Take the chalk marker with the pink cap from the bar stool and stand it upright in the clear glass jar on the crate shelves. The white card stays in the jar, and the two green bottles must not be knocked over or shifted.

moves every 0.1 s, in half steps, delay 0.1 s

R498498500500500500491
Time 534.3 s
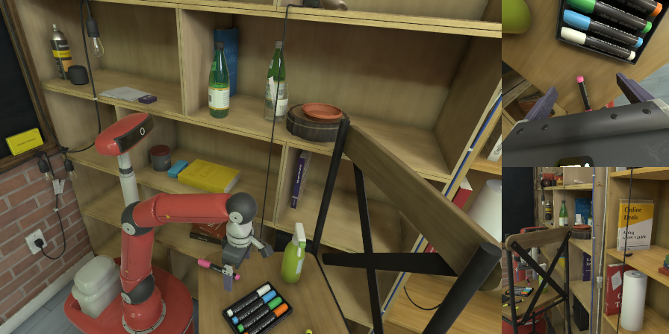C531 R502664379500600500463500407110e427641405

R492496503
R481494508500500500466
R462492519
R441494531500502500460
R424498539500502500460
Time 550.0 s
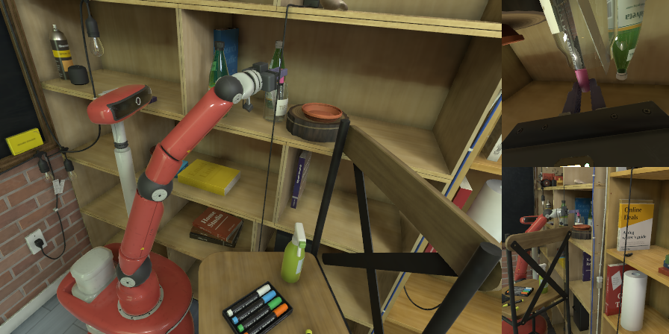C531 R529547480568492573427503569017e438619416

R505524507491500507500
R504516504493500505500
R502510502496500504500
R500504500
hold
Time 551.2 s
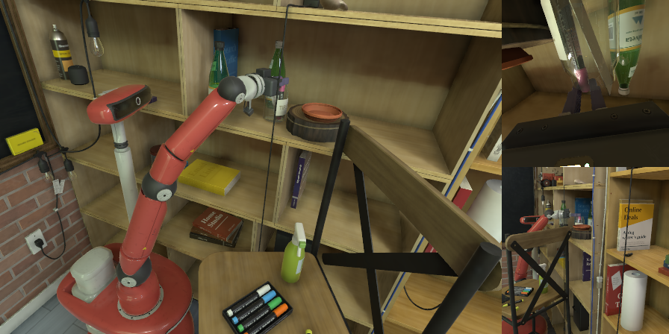C531 R531552481569501573427503569017e440619417

hold
hold
R496498500500500500510
R496498498500500500509
hold
R496498498
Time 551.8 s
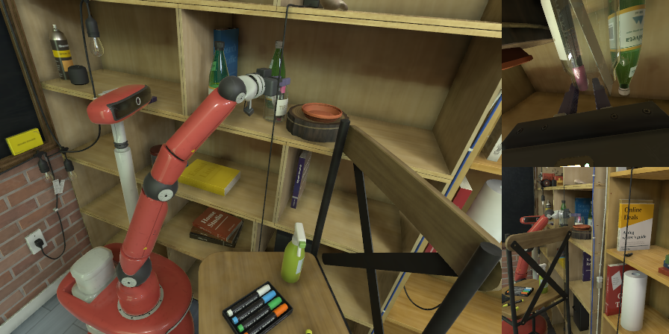C531 R531552481569501573427503569026e441620418

R494498497
R489496493
R482492482
R469488469
R456484456
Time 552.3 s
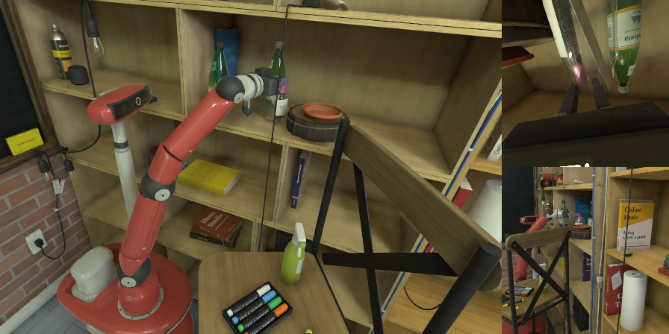C531 R529551480569501573427503569026e438619416

R447484447
R445488443
R443494441
R443498441500500500509
R443500441
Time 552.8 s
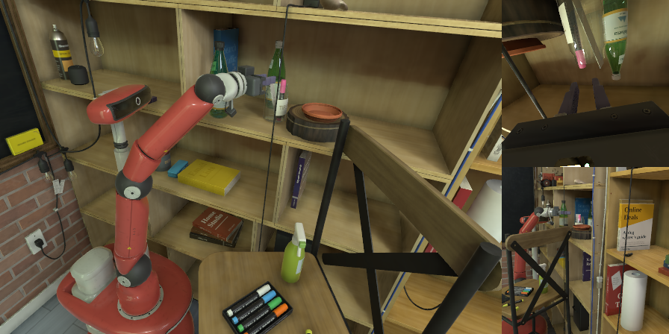C531 R515548464569501573427503569026e417615414

R443500443500500500529
R447498445
R452498449500500500522
R465500463
R476500476
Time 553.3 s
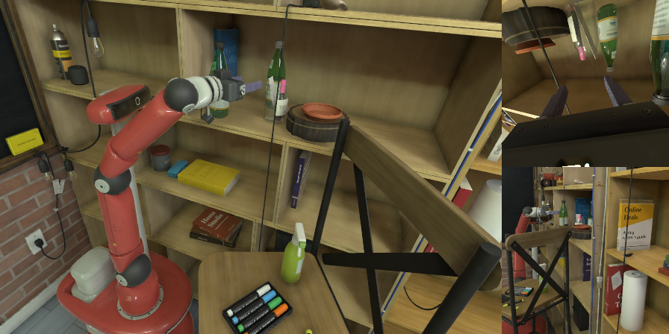C531 R501548450569500573427503569071e405615417

R489498487
hold
hold
R500500498
hold
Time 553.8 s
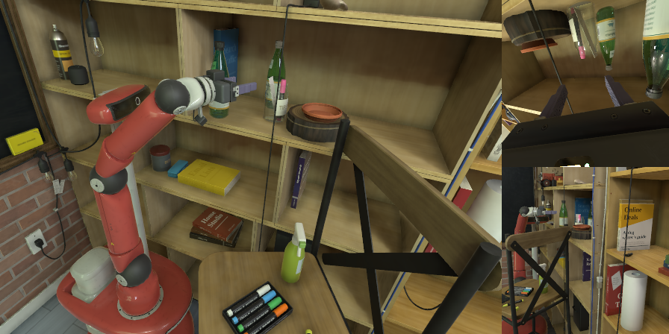C531 R499548448569501573427503569071e404615417

hold
hold
hold
hold
hold
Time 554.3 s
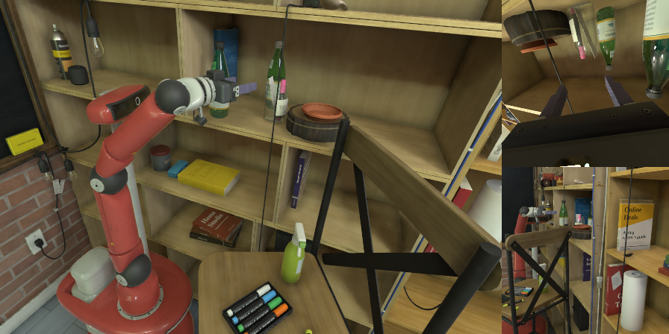C531 R499548448569501573427503569071e404615417

hold
hold
hold
hold
hold
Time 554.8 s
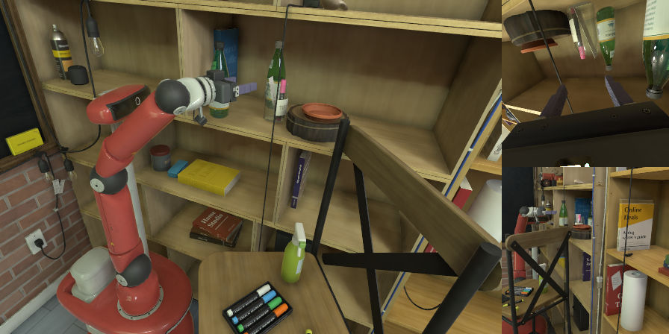C531 R499548448569501573427503569071e404615417

done
